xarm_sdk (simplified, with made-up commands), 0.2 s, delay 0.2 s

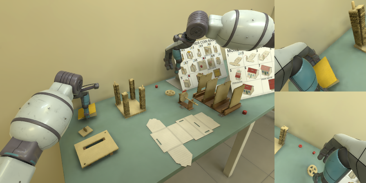R 851 -181 202, 0 -1 -100, 100 3 0, 44, tips 22 26 153, 30 90 155, 6 90 155. L 918 295 42, 0 -1 -100, -100 8 0, 84, tips 21 -7 153, 30 -111 155, 6 -112 155. Base. Camera 209 265 517, 81 -30 -51, -37 -93 -6
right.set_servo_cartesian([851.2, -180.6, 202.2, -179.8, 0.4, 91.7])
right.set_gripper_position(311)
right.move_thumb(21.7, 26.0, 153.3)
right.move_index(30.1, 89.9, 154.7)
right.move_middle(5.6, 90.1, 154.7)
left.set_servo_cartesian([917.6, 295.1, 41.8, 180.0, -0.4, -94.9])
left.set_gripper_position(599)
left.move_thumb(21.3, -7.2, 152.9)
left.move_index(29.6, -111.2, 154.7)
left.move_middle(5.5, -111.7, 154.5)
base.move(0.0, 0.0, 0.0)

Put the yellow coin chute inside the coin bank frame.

right.set_servo_cartesian([851.0, -180.8, 202.3, -179.9, 0.4, 91.7])
right.set_gripper_position(312)
right.move_thumb(21.8, 25.8, 153.3)
right.move_index(30.0, 89.7, 154.6)
right.move_middle(5.7, 89.9, 154.6)
left.set_servo_cartesian([911.2, 243.2, 120.5, 179.8, -0.3, -91.3])
left.set_gripper_position(569)
left.move_thumb(21.4, -9.2, 153.0)
left.move_index(29.6, -110.9, 154.8)
left.move_middle(5.8, -110.8, 154.5)
base.move(-0.2, 0.0, 0.0)
